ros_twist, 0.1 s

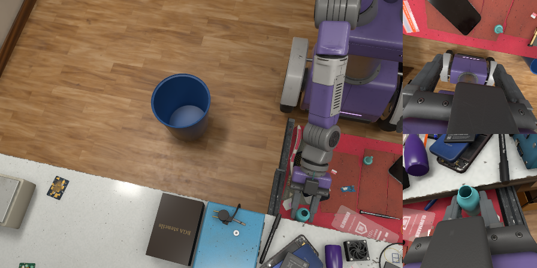R 727 -171 747, 82 0 -57, 0 -100 -1, 35. L 480 66 869, 0 0 -100, 0 -100 0, 94. Camera 903 -308 1762, -31 -17 -93, -24 97 -9

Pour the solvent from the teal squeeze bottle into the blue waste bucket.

right_twist: {linear: {x: 0.000, y: 0.000, z: 0.000}, angular: {x: 0.00, y: 0.00, z: 0.00}}
right_gripper: {position: 0.032}
left_twist: {linear: {x: 0.000, y: 0.000, z: 0.000}, angular: {x: 0.00, y: 0.00, z: 0.00}}
left_gripper: {position: 0.094}
